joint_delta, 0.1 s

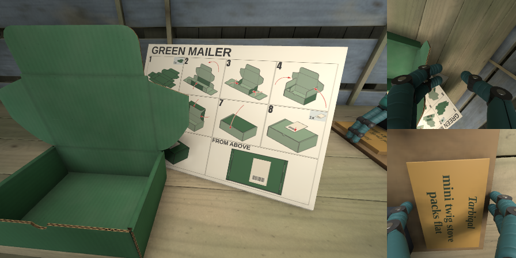R joints 29 79 -31 56 88 -75 -86, 371 -676 806, 0 0 -100, 43 90 0, 126, tips 0 -74 144, 12 70 146, -12 71 146. L joints 75 52 -34 86 74 -91 -140, 598 194 1067, 36 -24 -90, 93 0 37, 30, tips 0 24 146, 12 -23 146, -12 -23 147. Torso joints 480. Base. Head -20 30. Camera 193 -31 1060, 81 -30 -50, -34 -94 0

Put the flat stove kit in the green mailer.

R545476488444481485474499t500503501i500500500m500500500 L500500500500500500500501i500500500m500500500 B500500500
